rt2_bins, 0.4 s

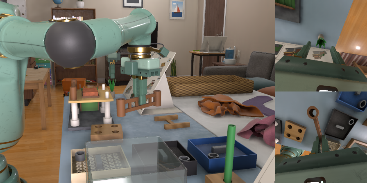R 416 -400 161, 1 -2 -100, 25 -97 2, 7. L 642 253 125, 0 1 -100, 34 94 1, 66. Base. Camera -1 -1081 360, 50 84 -21, 86 -51 0

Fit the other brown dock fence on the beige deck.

0 139 217 132 128 129 195 255 128 128 128 128 128 128 103 128 128 128
